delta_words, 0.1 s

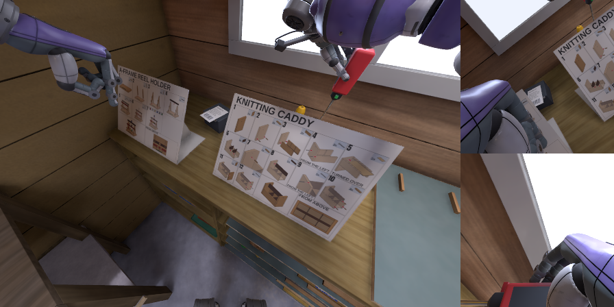R 314 176 447, 58 75 -33, 61 -12 78, 35, tips 4 19 123, 22 67 124, 5 71 124, -11 74 122. L -243 165 287, 0 100 0, -58 0 -81, 0, tips 21 -44 80, 17 -47 124, 6 -43 75, -10 -41 66. Base. Head 1 49. Camera 500, 0 75 66, 100 0 0

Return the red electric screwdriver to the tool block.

R down 39 tipaway 0 close 15t508537489i498481493m499487495r499494499 L right 0t501500500i500499501m500500500r500500500 B500500500
